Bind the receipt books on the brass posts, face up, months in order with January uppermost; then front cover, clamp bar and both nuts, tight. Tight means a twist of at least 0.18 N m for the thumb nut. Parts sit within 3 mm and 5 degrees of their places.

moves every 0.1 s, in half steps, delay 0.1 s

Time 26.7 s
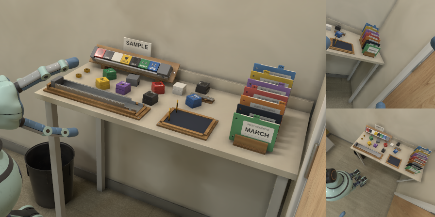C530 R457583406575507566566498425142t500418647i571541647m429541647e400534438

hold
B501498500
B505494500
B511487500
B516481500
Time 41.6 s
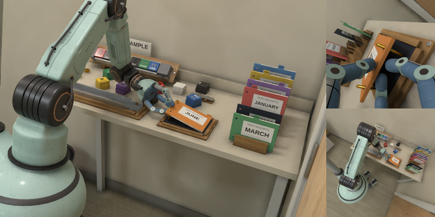C530 R518663537575528440478596517017t500483647i514509646m486509647e461569535

R498512501513492519500m499500500
R494510502512494517500
R485504505509494514500
R485500505506494511500
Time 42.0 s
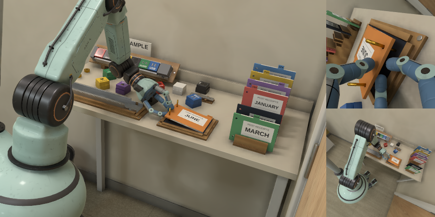C530 R517666538574543447465590525020t500482647i515509646m485509646e461563531

R492498503
hold
hold
R498476501503502497500
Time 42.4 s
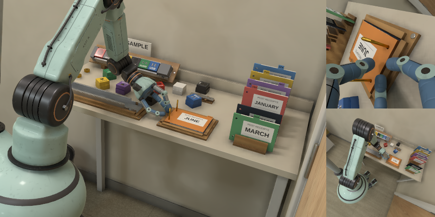C530 R515666539573548451460588526020t500482647i516509646m485509646e459560529

R494450502507502495500
R495428504511504494500
R505416507517508488500
R535428509529512479500
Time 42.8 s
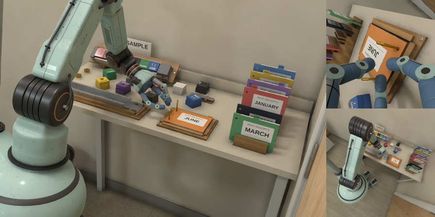C530 R514656539573548452463588531020t500482647i516509646m485509646e457554524

R563454510539516471500
R582472511546520467500
R589482511549520466500
R593484510552520462500
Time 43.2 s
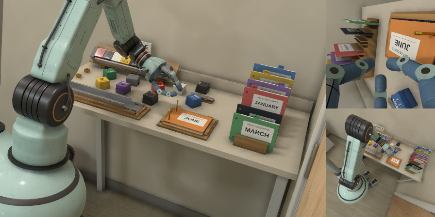C530 R526645541577546455485581557020t500482647i516509646m485509646e459550517

R593484512552520462500
R593486512551520463500
R591486512551520463500
R595488511551520463500
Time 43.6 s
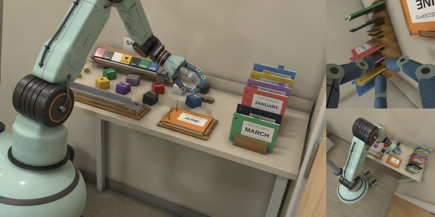C530 R546641544582540459515553583020t500482647i516509646m485509646e466553517

R597490510551520465500
R589500507542516470500
R580508504532512476500
R566512500522508484500
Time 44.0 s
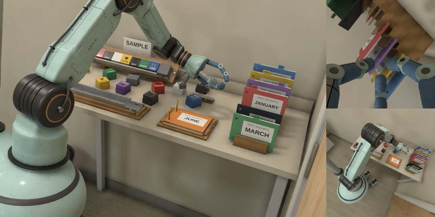C530 R566639546585534460537515592020t500482647i516509646m485509646e474560519

R549512500513504489500
R525508500506500494500
hold
hold
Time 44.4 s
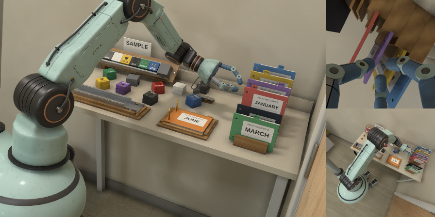C530 R577641546586531460542500591020t500482647i516509646m485509646e480566521

hold
R509502497
R521506493
R530512487
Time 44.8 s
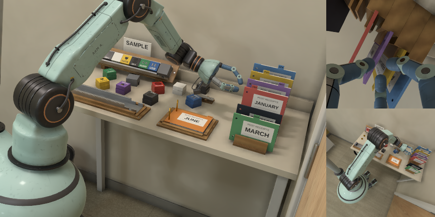C530 R578641546587530460542500591020t500482647i516509646m485509646e480566521

R535514485
R533512484
R523508488
R511504494
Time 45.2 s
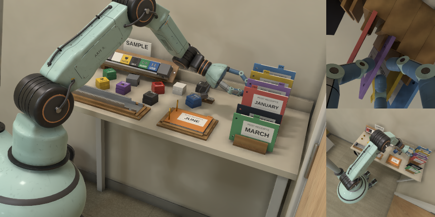C530 R584644543586531460542500591020t500482647i516509646m485509646e484569520

R504502499
hold
Rt500505500i496498500m504498500
hold
Rt500505500m504497500
